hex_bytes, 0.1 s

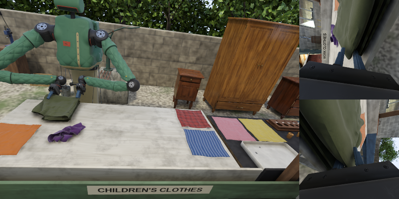R -749 711 1104, -8 44 -90, 4 -90 -44, 26. L -541 707 1160, 8 43 -90, -4 90 43, 26. Base. Camera 1565, 6 48 87, 99 -12 0

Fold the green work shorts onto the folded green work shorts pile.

7E77F67F3800800800C327EB8027FD7F0800801C36800800800
